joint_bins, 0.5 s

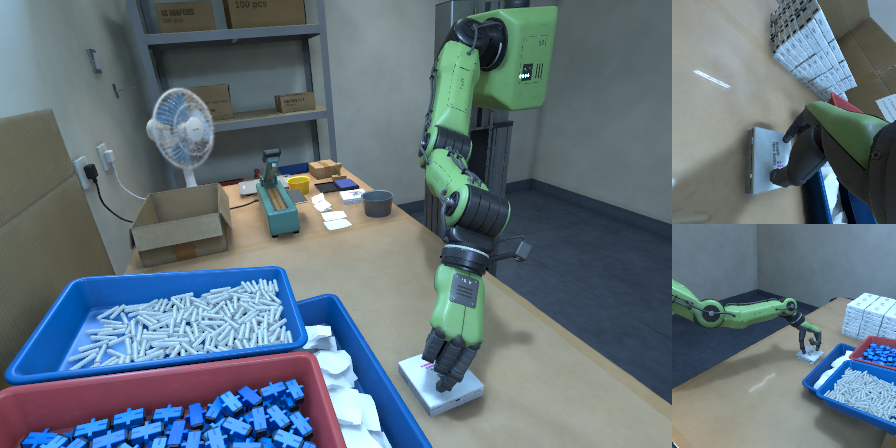R joints 41 32 46 -57 9, 611 -552 36, -15 -27 -95, 87 -49 1, 30, tips 13 15 124, 15 77 125, 6 44 75, -10 40 66. Torso joints 650. Camera 941 -776 435, -88 24 -41, 30 95 -8

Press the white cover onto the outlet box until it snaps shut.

129 128 126 129 128 77 129 129 128 128 128 128 128 128 128 128 128 128 123
